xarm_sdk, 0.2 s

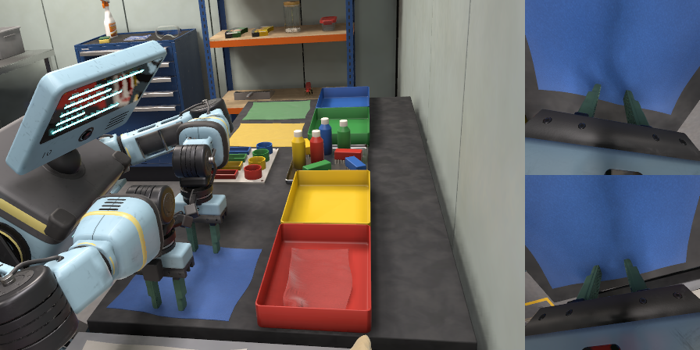R 406 -158 14, 1 0 -100, 99 -14 1, 42. L 432 44 14, 0 1 -100, -99 14 0, 42. Base. Camera 732 -951 618, -14 91 -39, 99 12 -8
right.set_servo_cartesian([406.0, -157.9, 14.3, 179.3, 0.0, 82.0])
right.set_gripper_position(322)
left.set_servo_cartesian([431.7, 44.4, 14.5, -179.9, 0.4, -98.1])
left.set_gripper_position(324)
base.move(0.0, 0.0, 0.0)

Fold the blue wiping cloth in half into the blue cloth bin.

right.set_servo_cartesian([405.8, -157.9, 11.3, 179.3, 0.0, 82.0])
left.set_servo_cartesian([431.7, 44.3, 11.2, -179.9, 0.4, -98.1])
base.move(0.0, 0.1, 0.0)
